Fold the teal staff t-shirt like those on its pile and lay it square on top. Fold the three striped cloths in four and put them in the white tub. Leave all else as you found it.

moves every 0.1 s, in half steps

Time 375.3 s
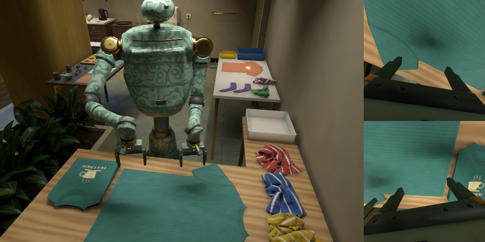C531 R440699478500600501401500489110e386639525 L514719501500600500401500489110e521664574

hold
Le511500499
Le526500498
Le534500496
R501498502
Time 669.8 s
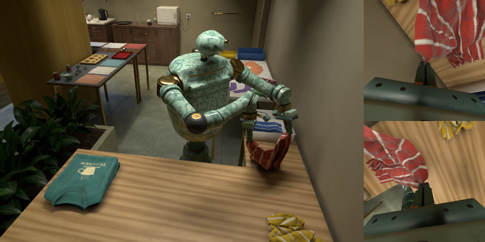C531 R583682501511598486459492409003e515640475 L640682521526591467462541583002e647664601

R457442453478472505500 L464442496487496500500
R456444456478472505500 L465442498487496500500
R457444457478472505500 L465444498487496500500
R460444460479472502500 L468446499487496500500
R462446463478472501500e459478488 L470448498487496500500
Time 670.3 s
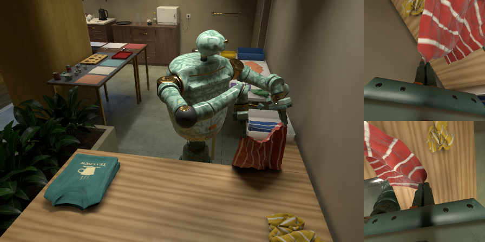C531 R572667490515594470484472405003e504628470 L631667520528586457459551576002e650656597

R466448466478472501500 L470448500486498499500
R471450470479472500500 L472450499487498498500
R474452477479472500500 L477452499488498499500e505470484
R478454480478472498500 L481454499488498499500e503474485
R482456483479472495500 L482456500487498498500e502472487
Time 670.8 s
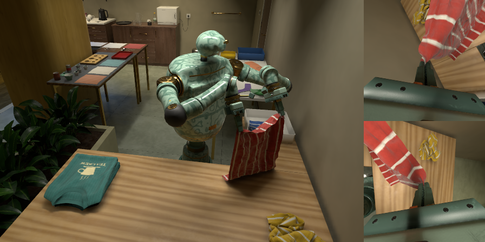C531 R565654483526587457509454412003e494625468 L625654520530580448458560568002e652647594

R482458483481472494500 L482456500489498497500e502468487
R480458484481472494500 L481456499489498497500
R481460485481472494500 L483458498489498497500
R484462488483470493500 L484460500489498497500
R487462489482470492500e469538501 L487462500489500497500
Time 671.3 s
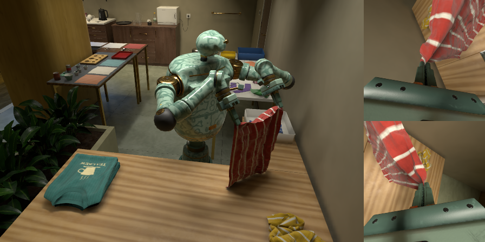C531 R560643479544577453528439426003e483629467 L620643520533574441459568561002e653638591

R490464490482472492500e473544501 L487464500489500497500
R491466491484472491500 L489464501489498497500
R493466495485470490500 L492466502491498496500
R494468497485472490500 L494470501491500496500
R496482497489484492500 L496482500
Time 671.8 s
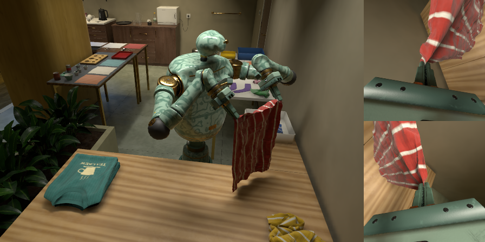C531 R558634477562565457539426445003e476641468 L618635520536567435461574555002e653631589

hold
hold
hold
hold
R498498501
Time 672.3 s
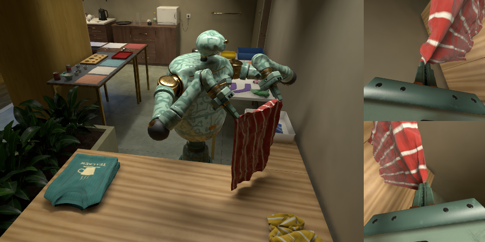C531 R558634477563564457539426446003e476642468 L618634520536567435461574555002e653631589

hold
hold
hold
hold
hold
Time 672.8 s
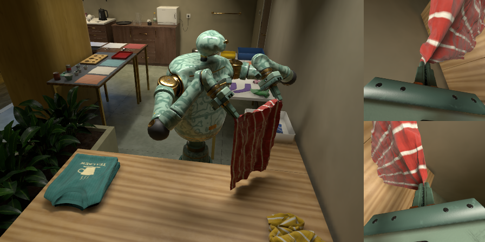C531 R558634477563564457539426446003e476642468 L618634520536567435461574555002e653631589

hold
hold
hold
hold
hold
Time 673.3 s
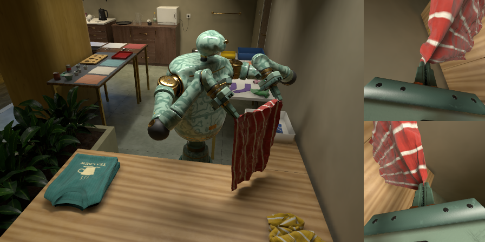C531 R558634477563564457539426446003e476642468 L618634520536567435461574555002e653631589

hold
hold
hold
hold
B500500494
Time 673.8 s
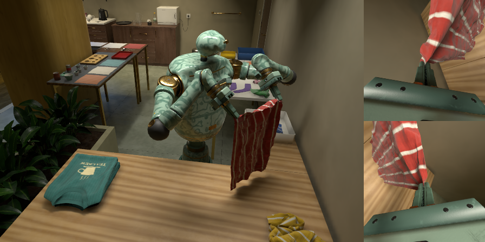C531 R558634477563564457539426446003e476642468 L618634519536567435461574555002e653631589

B500499484
L498498501 B501498472
B502498462
B502498451
B502497443
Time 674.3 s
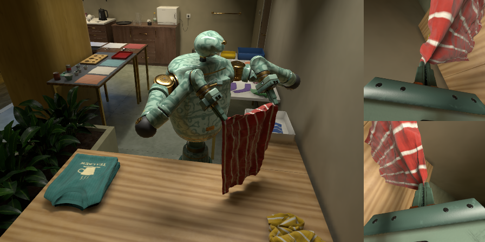C531 R542634472557564449531426441003e462642473 L607634506527567431469574559002e652631574

B502496435
B502496428
B502496424
B503495423
B503495422
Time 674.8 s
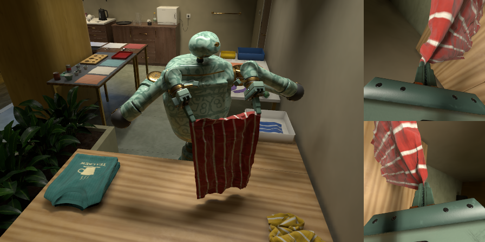C531 R508634469540564435514426435003e432642492 L580634484507567426486574566002e642631538

B502496422
B502496423
B502496428
B502496435
B502497441
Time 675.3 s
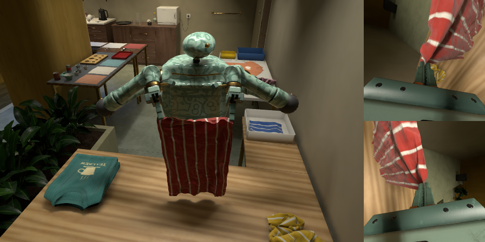C531 R475634475522564427496426433003e407642519 L549634471487567427504574567002e622631505

B502497450
B502498460
B501498472
B500499482
hold
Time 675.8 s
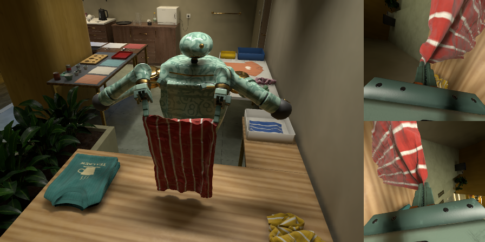C531 R462634481513564425488426434003e398642534 L534634468478567429512574566002e609631492

hold
hold
hold
hold
hold
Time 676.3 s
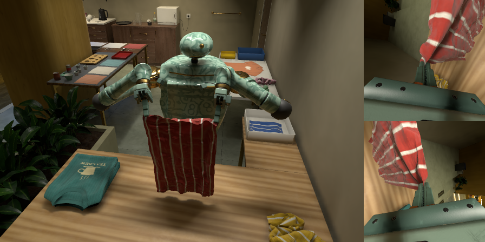C531 R462634481513564425488426434003e398642534 L534634468478567429512574566002e609631491

hold
hold
hold
hold
hold
